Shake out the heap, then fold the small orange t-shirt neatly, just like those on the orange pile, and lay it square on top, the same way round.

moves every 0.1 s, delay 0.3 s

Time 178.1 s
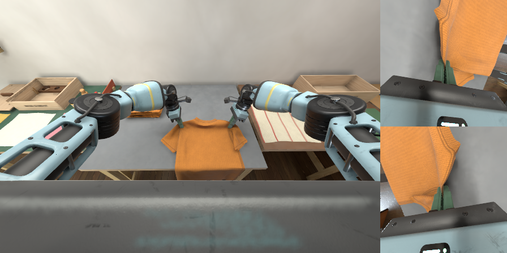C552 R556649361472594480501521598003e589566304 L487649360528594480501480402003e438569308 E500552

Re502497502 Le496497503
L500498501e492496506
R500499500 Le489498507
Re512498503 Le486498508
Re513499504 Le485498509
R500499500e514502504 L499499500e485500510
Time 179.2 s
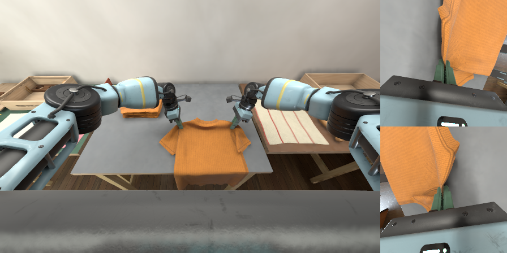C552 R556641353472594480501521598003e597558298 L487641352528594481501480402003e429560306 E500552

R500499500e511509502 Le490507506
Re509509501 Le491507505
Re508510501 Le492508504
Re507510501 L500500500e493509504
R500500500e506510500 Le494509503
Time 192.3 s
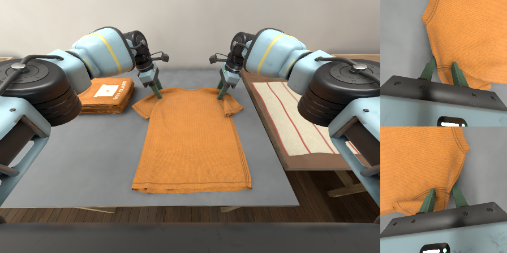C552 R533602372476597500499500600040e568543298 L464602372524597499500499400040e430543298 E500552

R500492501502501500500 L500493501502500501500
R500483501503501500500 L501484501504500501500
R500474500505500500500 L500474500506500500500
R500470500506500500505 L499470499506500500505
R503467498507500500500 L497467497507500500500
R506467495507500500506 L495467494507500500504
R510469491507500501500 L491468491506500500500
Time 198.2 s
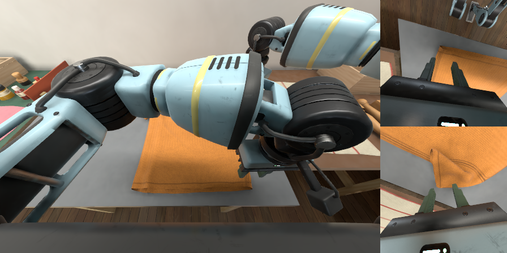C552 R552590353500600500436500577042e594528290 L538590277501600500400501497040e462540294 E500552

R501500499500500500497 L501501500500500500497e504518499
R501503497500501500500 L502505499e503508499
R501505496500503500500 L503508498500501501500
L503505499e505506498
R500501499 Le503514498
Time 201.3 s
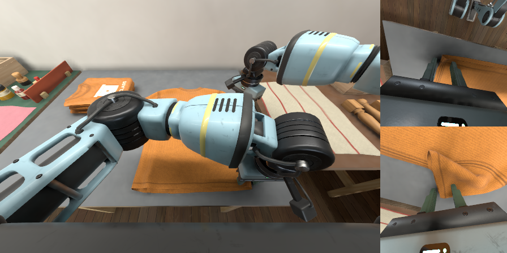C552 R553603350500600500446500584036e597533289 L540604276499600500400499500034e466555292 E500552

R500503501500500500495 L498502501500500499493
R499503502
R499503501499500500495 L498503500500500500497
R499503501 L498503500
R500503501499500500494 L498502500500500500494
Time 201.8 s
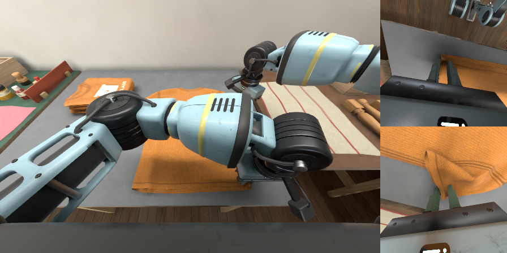C552 R552603351500600501446499584020e597533290 L539604276500600500400500500018e465555293 E500552

R499503501 L497502500
R499503501 L498503500
R499504502500500499497 L498503500500500500497
R499503502500500499495
L498502501
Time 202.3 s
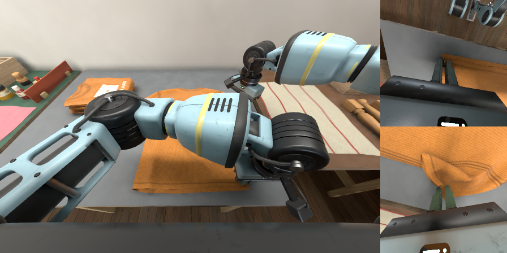C552 R552603351499600500446500584009e596533290 L538604276500600500400500500008e464555293 E500552

R500503501 L497503500
hold
R500503501
R500503501500500500490
hold
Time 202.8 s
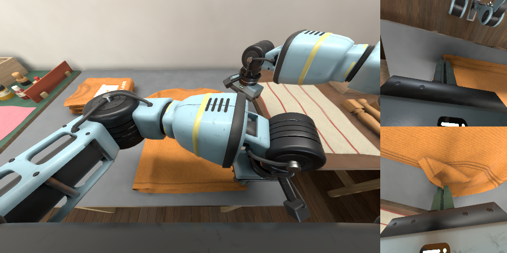C552 R552603352500600500446500584004e595533290 L538604276500600501400500500003e463555293 E500552

hold
R501501502500497500500 L499501500498500501500
R503498505499494500500 L498500500497500501500
R505494507499492500500 L499499499495500500500
R506491509500490500500 L499498498494500500500
R506493509500489500500 L499497498495500500500
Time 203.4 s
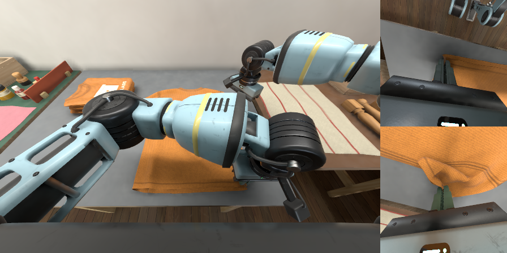C552 R552603352500600501444499583003e595534290 L537604276500600500400500500003e463555293 E500552

R506497509500489500500 L499497499496500500500
R506499510500489500500 L500498499496500500500
R507500510500489500500 L500499499497500500500
R507500510500489500500 L500499499498500500500
R506500510501489500500 L500499500498500500500
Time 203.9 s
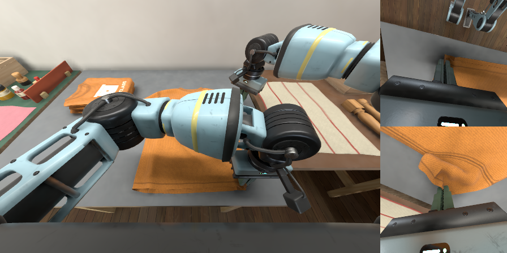C552 R555600357500600499430500571003e593534291 L537603275499600491400499500003e462557293 E500552

R505500508501491500500 L500499500
R504500506500494500500 L499500500499500500500
R502500503500497500500 L500500499
hold
hold
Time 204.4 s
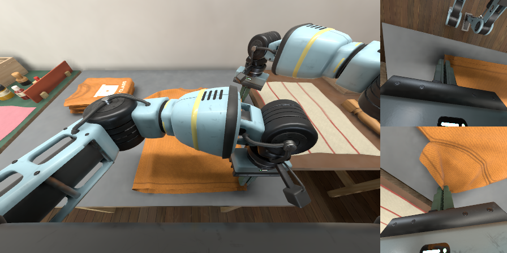C552 R558600362500600500417500556003e591536292 L537602275499599486400499500003e462558293 E500552

hold
hold
R500495500500498499500 L499498500500500499500
R499490500501496498500 L499496500500500498500
R498487500501495498500 L499496500500500497500
R498487500501494498500 L499496500500500496500
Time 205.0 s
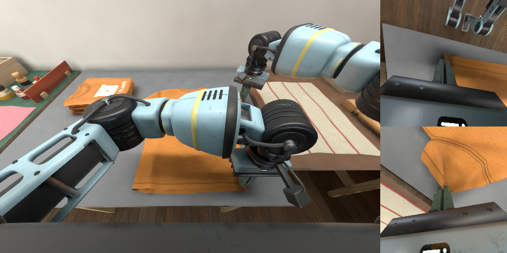C552 R559600362500600500416500554003e590536293 L537602274499599486400499500003e462558293 E500552

R496486500501494497500 L499495500500499496500
R493484500501494497500 L498494500500499497500
R491483500502493497500 L497494500499500496500
R490483500502492497500 L496494500499500496500
R487482500502492497500 L495494500500500496500
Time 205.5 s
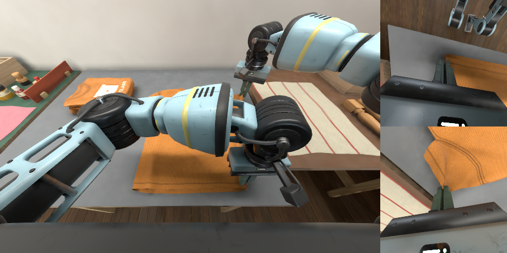C552 R558594363504600502411502546003e589533292 L536600274505599486400505500003e459558294 E500552

R484483500501492496500 L494493500500500495500
R481483500502491496500 L493493501500499495500
R479483500502491496500 L492494501500499495500
R477485499502491496500e482487501 L491494500500500495500
R474486499502491496500 L490494500500500495500
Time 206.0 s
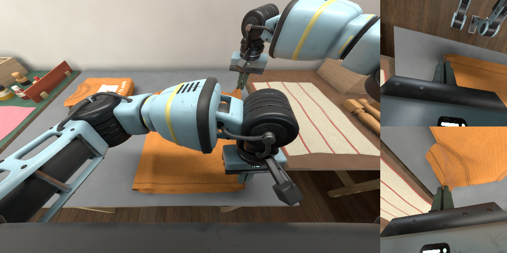C552 R551584363509599506406507533003e585527293 L534596274513598486401513499003e453558296 E500552

R472488499502490496500 L489495500500500495500
R470490500502490496500 L489496500500499494500
R468493500502490496500 L489497500499499494500
R467496500502490496500 L488497501499500494500
R467499500503490495500 L487498501500500494500
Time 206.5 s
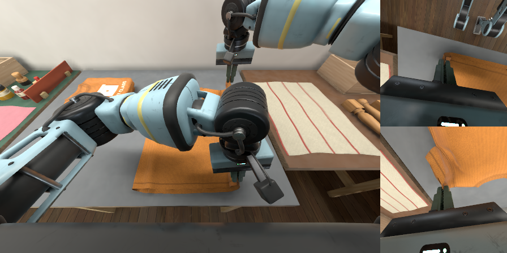C552 R538576362515598512402513517003e575522294 L529593275522596486403522499003e444560297 E500552

R467501499503490495500 L487499501500500495500
R468504499502490496500 L488500500500500495500
R470507500502490496500 L489501500500499494500
R471509500502490496500 L490502500500499494500
R473510500502490496500 L490502501500500495500
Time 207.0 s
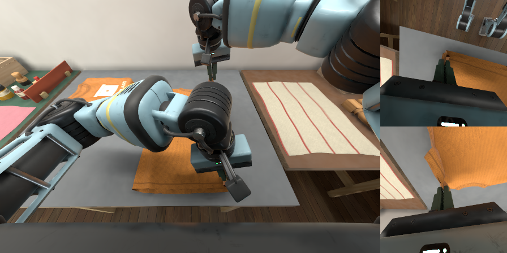C552 R520574362521596520402521499003e560521294 L522591275533593486406533498003e432563296 E500552

R476513500502491496500 L491503501500500495500
R478515499502491496500 L492504500500499495500
R480515499503491497500 L493505500500499495500
R483515500503491497500 L494505500500500495500
R487516500502492497500 L495505500499500495500
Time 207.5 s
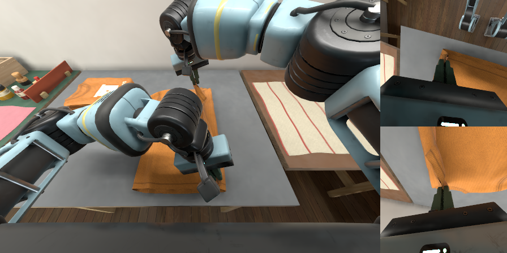C552 R505579362524593527406529482003e547525294 L517592275543589487410543497003e421568294 E500552

R489517500501493497500 L496505501500500496500
R491516500501493497500 L497505501500500496500
R493516500502493497500 L498505500500500496500
R495515500502494497500 L498505500500499496500
R497514500501494497500 L499505500500499497500
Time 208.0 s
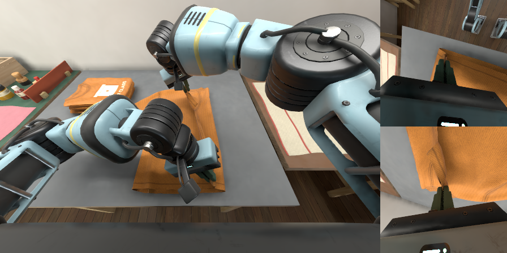C552 R496588362525591534412536469003e541530294 L513595275551585487414551497003e413573290 E500552

R498512499501494498500 L499504500500500497500
R499511500501496498500 L500503500500500498500
R500506500500498499500 L500502500
L500501500500500499500
hold
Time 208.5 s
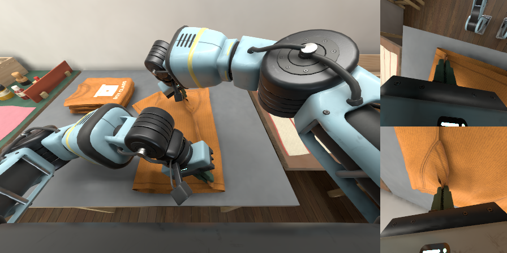C552 R493596362525588540418541460003e540533294 L512598275556582487417556496003e409577287 E500552

R500500500
hold
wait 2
R500500500500500500512 L499500500500500500510
R500499500500500500527 L499499500500500500523
L499499500
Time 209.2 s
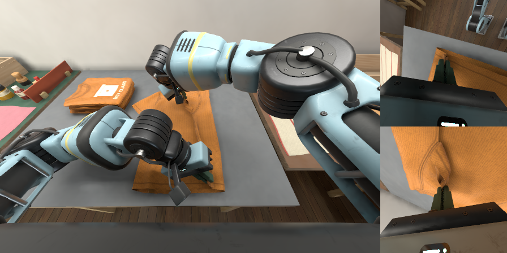C552 R493597362525588540419542459003e540534294 L512598275558581487418558496003e408578286 E500552

R500499500 L499499500
R500499500
hold
hold
hold
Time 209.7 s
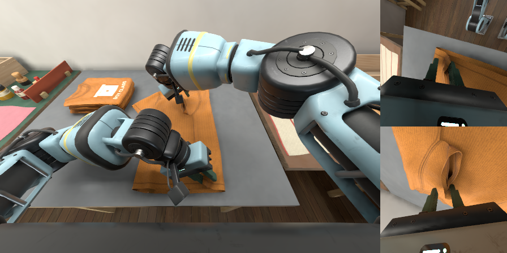C552 R493597362525588540419542459030e540534294 L512598275558581487418558496026e408578286 E500552

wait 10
Re502507502
hold
R495500497e500510501 L495498500
R487499493 L489496500500500500503
R481498487500501501500 L480492501500499502500
R478495483500502503500e492502498 L473489501500499504505
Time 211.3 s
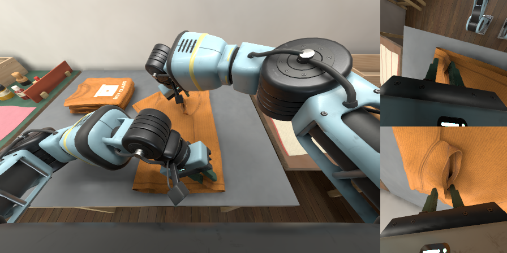C552 R493597362525588540419542459030e540535294 L512598275558581487418558496026e408578286 E500552

R479489482499503506500e499500499 L471483504501498507500
R480483483498505509500e500497500 L471479509502497511500
R484477485498506510500e503489500 L471477512502497512500
R487475484498506510503e509487500 L471477514502496512503
R492477483498506510500 L471480515501496512500
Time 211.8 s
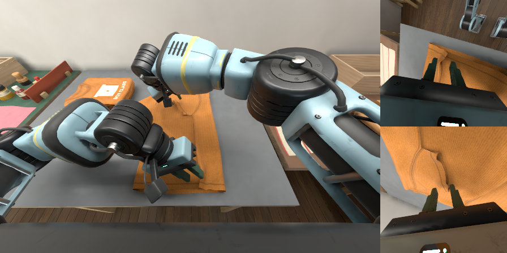C552 R484595355522590539416537461030e537538294 L501593276553584489415553495031e399572285 E500552

R496481481497506509500 L472485516501495512500
R500486479495506508500 L473489517500494510500
R503487477494507508500 L472490518500493509500
R508489476494507507500 L472492518500493508500
R512489474494507507500 L473492519500493508500
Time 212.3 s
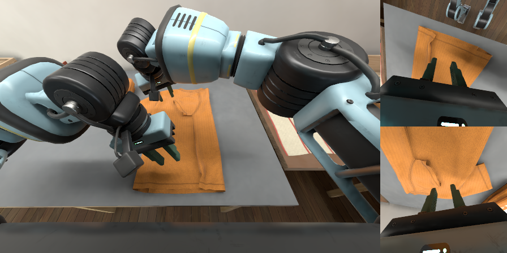C552 R478583346509594534407520470033e542532295 L485582284534594495406533489034e394558286 E500552

R516489472493507507500 L473493520500492508500
R518489471493507507500 L473493522500492508500
R520490466495505508500 L471495526498491508500e488483493
R526492469495506508500 L473495523498492508500e491477494
R530494467494506507500 L475496524500492508500e492479494
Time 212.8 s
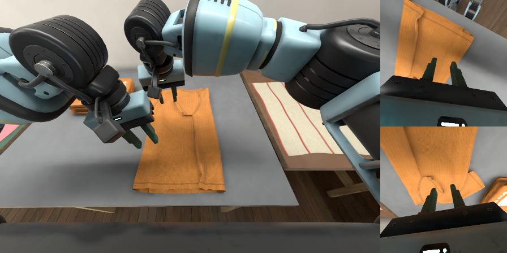C552 R483577333500598522402503483033e556530296 L470577293519598499404519477034e389551283 E500552

R533495466494506507500 L475497526500492507500e495481495
R531497471494505506500e542503492 L478498522500493506500e497483496
R525499478495504504500 L483499517500495505500e498486497
R515500486497502502500 L490500510e499491498
R505501495498501501500 L496500504500499501500e501496500
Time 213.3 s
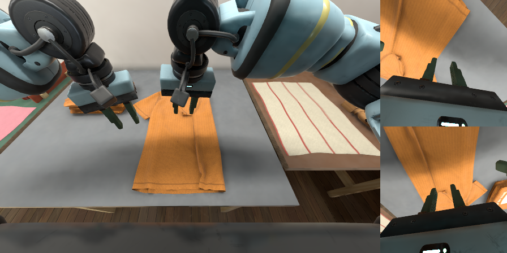C552 R497572314487598513401488494033e579531295 L455574307505600500408504462034e384541280 E500552

hold
R500501500
hold
hold
R494503494498500499500 L499500508500498500500
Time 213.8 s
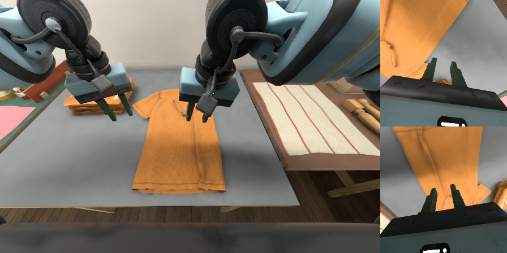C552 R504571308483598509401483499033e588532293 L450574312500600499410500457034e383537279 E500552

R486506486496500498500 L497501517500496501500
R477510479494499498500 L495503525500494501500
R471513473493499497500 L494504532501493500500
R468516471492499497500 L493506534501492500500
R468517471491499497500 L492508533501491500500
R468518473491500497500 L493509531500491500500
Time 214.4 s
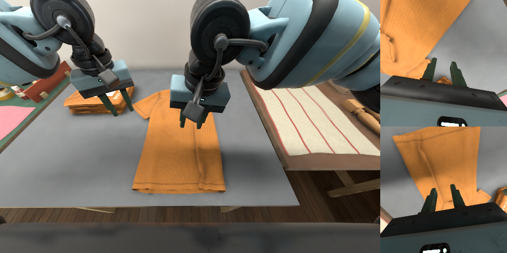C552 R498574302485599503401485500033e582532295 L449574319499600499412499453034e385537280 E500552

R468518474492500497500 L493510530501492500500
R468519475496500497500e462505500 L493513528501493500500
R469519478500500496500 L493516526501493500500
R469520480502499496500 L493520524501494500500
R469521480502499496500 L492523523500494500500
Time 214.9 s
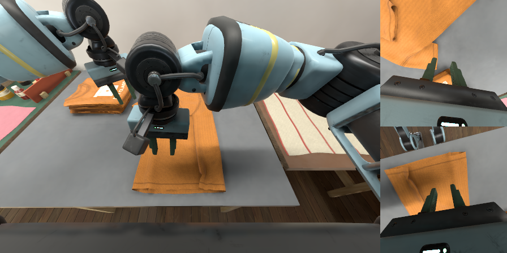C552 R480583287491599487400491501033e562537298 L445579336500600500421499439034e390539284 E500552

R475518485502500497500 L494521518500495500500
R482513490501500498500 L496515512501496500500
R491507494 L498508506
hold
hold
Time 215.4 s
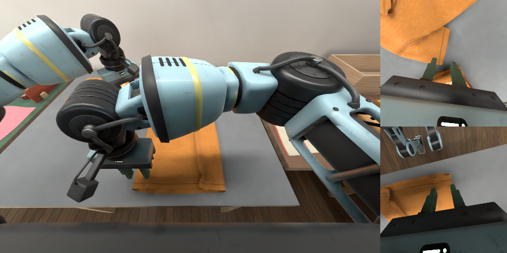C552 R464594276499599489400499500033e541540295 L441589348500600499428499431034e396544288 E500552

hold
hold
R500502500502500500500 L499503502
R500504500504500500500 L499507503
R500506499505500500500 L499512504
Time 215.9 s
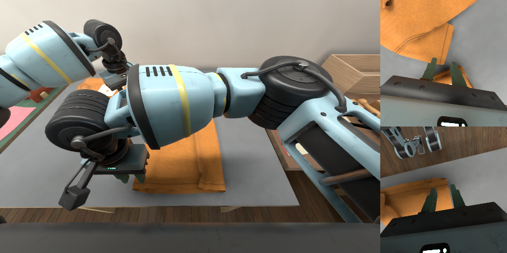C552 R462596275500599490400500500033e538540294 L440592350499600500429500429034e396545288 E500552

R500508500506500500500 L498515505e502503501
R500509500505500500500 L499517503
R500510500504500500500 L499516501
R500508500 L500513500
R500506500 L500509501
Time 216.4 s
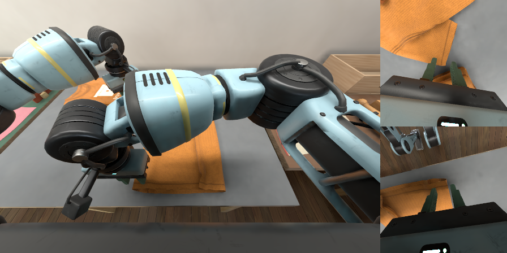C552 R462599275500600497400500500033e537540294 L440596352499600500429500429034e397546288 E500552

L500505500
hold
hold
hold
R500501500 L500501500
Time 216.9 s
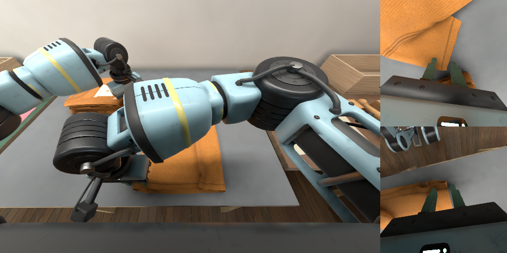C552 R462602275500600500400500500033e536541294 L440602352499600500429500429034e397549288 E500552

L500502500
R500502500 L500503500
R500503500 L500503501
R500503500 L500503501
R500502500 L500503500
L500503500
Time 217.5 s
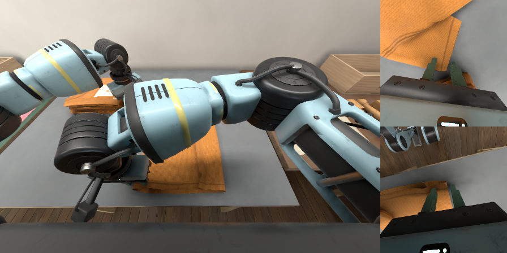C552 R462603275500600500400500500033e536541294 L439603352499600500429500429034e397549288 E500552

R500501500 L500503500
R500502500
hold
hold
R500501500500501500496 L500503500499500500495
R501502500 L501504501
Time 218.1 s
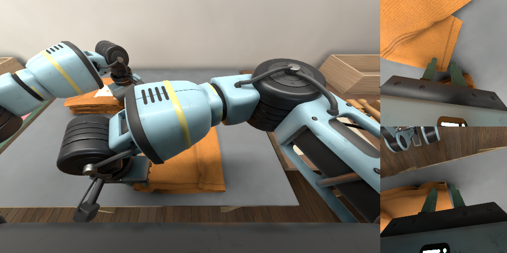C552 R462604275500600500400500500033e536541294 L439604352500600501429500429034e397550288 E500552

R502502501500500500495 L501503501499500500490
R502502501 L501503501
R502502500500500500493 L501504501500500500493
R502502500 L501504501
R502502500499500501496 L501503501499500501496
R502502501 L502503501
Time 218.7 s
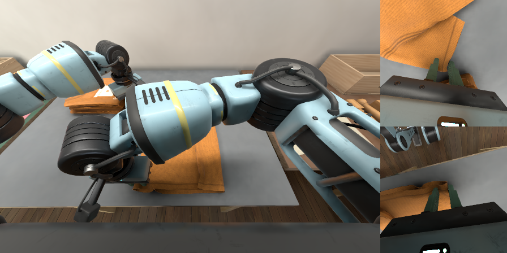C552 R462604275500600501400500500024e536541294 L440604353500600500429500429024e397550289 E500552

R502502501500500500496 L502504501499500500496
R502502500 L502504502
R502502500500500500497 L501503502500500500497
R503502501 L502503502
hold
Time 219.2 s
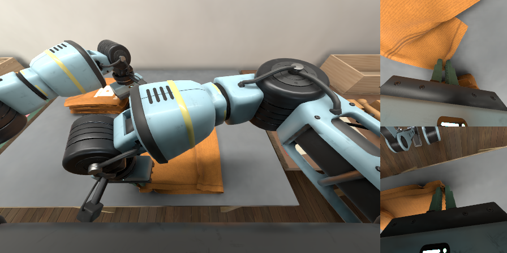C552 R464604275500600500400500500009e538541294 L441604354500600500429500429009e398550289 E500552

R502503501 L502503501
R502502501
L501503501
hold
R501503500
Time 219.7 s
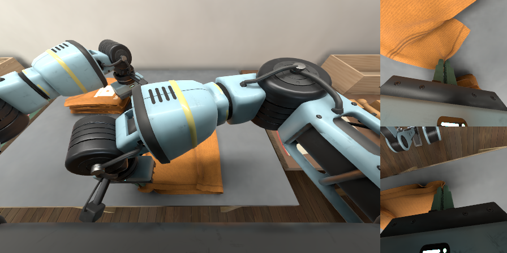C552 R464604275500600500400500500003e539541295 L442604354500600500429500429004e399550290 E500552

hold
hold
R501501500497500500500 L499498503499502500500
R501499499495500500500 L498494505499504500500
R501498499494500499500 L497491505500506500500
R501498499495500499500 L497490505500507500500
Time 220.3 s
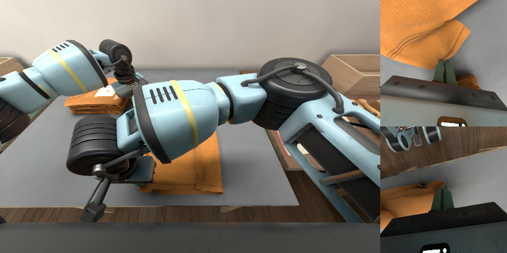C552 R465604275500600500400500500003e539541295 L442604355500600500429500430004e400550290 E500552

R500497499495500500500 L496491506500508500500
R500497499496500500500 L497493506500508500500
R501498499496500500500 L497494506500508500500
R501499499496500500500 L497495506501508500500
R500499500 L498498504501505500500
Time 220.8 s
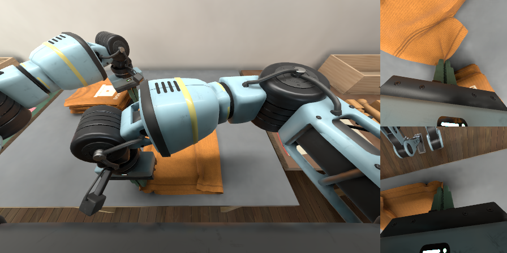C552 R465602274500599490400500500003e540543295 L440600357500600499421499439004e402547291 E500552

L499500502500502500500
R500500500
hold
hold
R500499500500500501500 L500496500501502501500
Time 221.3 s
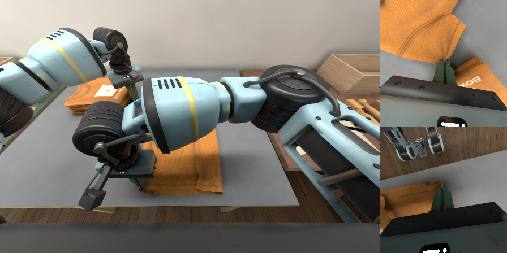C552 R465602274500599486400501500003e541544295 L439598360500600500415500447004e403546292 E500552

R500498500500500502500 L500491500501504502500
R501497500500500503500 L502488500501504502500
R501496500500500504500 L503487500501505502500
R501496500500500504500 L504486500501506503500
R501496500500500503500 L506486500502506503500
R502495499499500504500 L509485500502506503500
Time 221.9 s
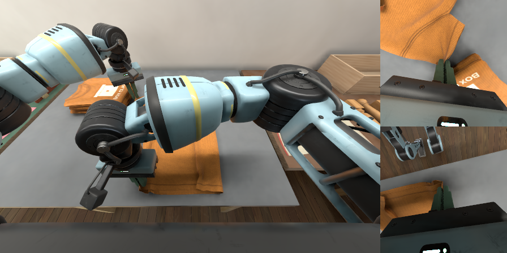C552 R466601274498599486400498500003e542544296 L439595360498600501413499451004e404545292 E500552

R503495500499501504500 L511484500501507503500
R504495500500501504500 L515484500501508503500
R504495500500500505500 L517484500502508504500
R505495500500500505500 L519485499502508504500
R506495500500500505500 L522485500502508504500
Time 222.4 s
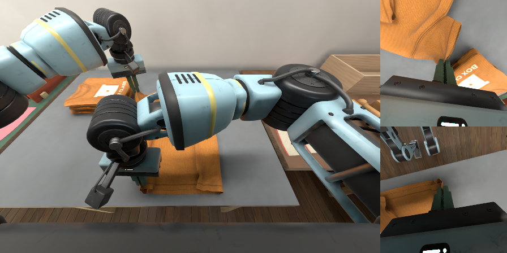C552 R467599274491599486400491501003e547545297 L443587360493600504408495461003e406540293 E500552

R507495500500500505500 L525486500502509504500
R508495500500501505500 L528488500502509504500
R508496500500501505500 L530489500502509504500
R509497501500500506500 L532491500503509504500
R509497501500500506500 L534494500503510504500
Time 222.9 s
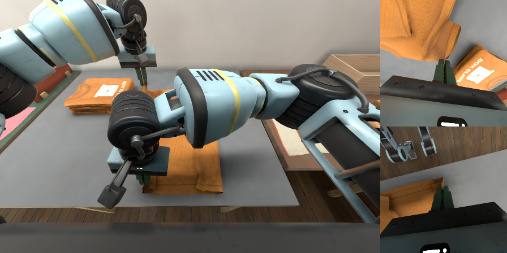C552 R469596274481597486402481501003e555545298 L454578360487599509404489476003e415535295 E500552

R510497500499500506500 L535496500502510504500
R509498499499500506500 L535498500502509504500
R509499500500501505500 L534501500503509504500
R509500501500501505500 L534504500503510504500
R509501500500500506500 L533506500502510504500
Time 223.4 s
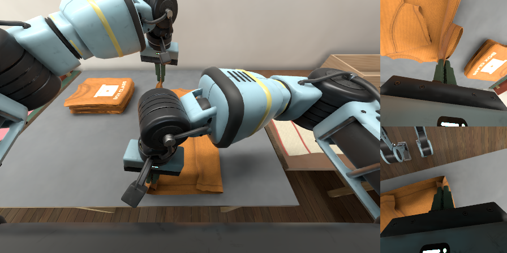C552 R474594274471595486404471502003e566547298 L472574360482597516402482493003e429532297 E500552

R508502500500500506500 L531508500502509504500
R508502500500500505500 L529510500503509504500
R507502500500500505500 L526512500503509504500
R506503500500501505500 L524513500502509504500
R505503501500501505500 L521514500502508503500
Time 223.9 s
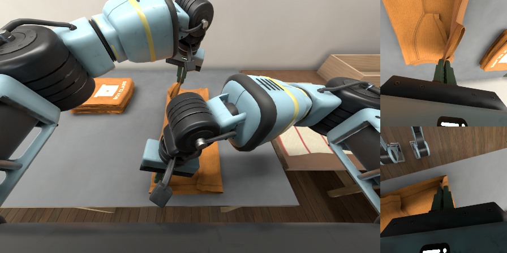C552 R479594274461591486408461503003e576551297 L490576360478594524404475509003e444532297 E500552

R505503500500500505500 L518515500502508503500
R504504500500500504500 L514516500502508503500
R503504500500500504500 L512516500502507503500
R502504501500500504500e510506496 L509514500502506503500
R502504500499500504500e510504496 L507514500502506503500
